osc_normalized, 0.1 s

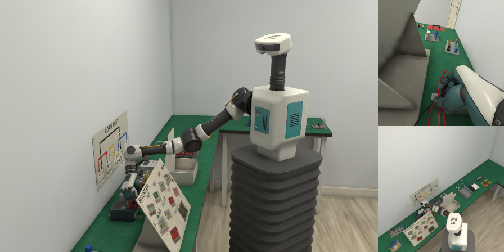R 503 -365 79, -21 40 -89, 86 52 3, 8, tips 15 30 124, 15 64 125, 7 42 74, -10 40 66, -21 39 60. Base. Camera 1105 1037 920, -52 -80 -30, -84 54 -1

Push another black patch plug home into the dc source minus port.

[-0.001, 0.002, 0.002, 0.000, 0.000, 0.000, 0.82, 0.000, 0.000, 0.000, 0.000, 0.000, 0.000, 0.000, 0.000, 0.000, 0.000, 0.001, 0.007, 0.000, 0.000, 0.000, 0.000, 0.000, 0.000]
